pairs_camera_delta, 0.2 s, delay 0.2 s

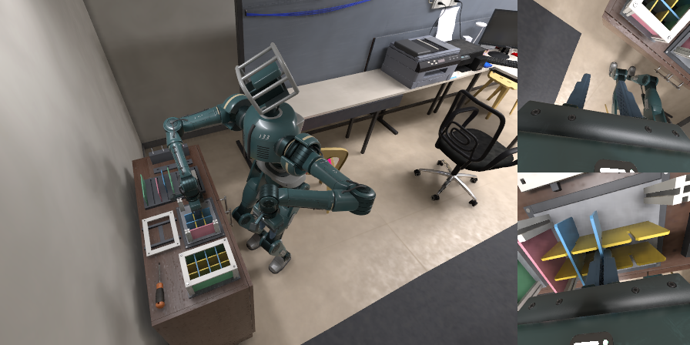R -299 193 1333, 0 69 73, -38 -67 64, 3. L 33 218 1033, 0 69 72, -67 -54 52, 44. Base. Camera 1975, -1 -69 -72

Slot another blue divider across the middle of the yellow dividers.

R: position x=+0 y=+4 z=+4 rotation rx=-0.1 ry=-0.1 rz=+0.0 grip=-3 | L: position x=+0 y=+0 z=+0 rotation rx=+0.1 ry=+0.0 rz=+0.0 | base forward=+0 left=+0 turn_left=+0.0
